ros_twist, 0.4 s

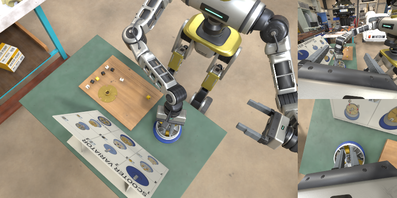R 526 87 68, 34 16 -93, 41 -91 -1, 17. L 403 283 307, 1 -100 -7, -96 1 -30, 110. Base. Camera 794 141 1002, -34 -20 -92, -56 83 3

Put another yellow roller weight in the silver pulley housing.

right_twist: {linear: {x: -0.027, y: -0.205, z: 0.037}, angular: {x: 0.03, y: -0.13, z: -0.24}}
right_gripper: {position: 0.030}
left_twist: {linear: {x: 0.000, y: 0.000, z: 0.000}, angular: {x: 0.00, y: 0.00, z: 0.00}}
left_gripper: {position: 0.110}
cmd_vel: {linear: {x: 0.000, y: 0.000}, angular: {z: 0.000}}
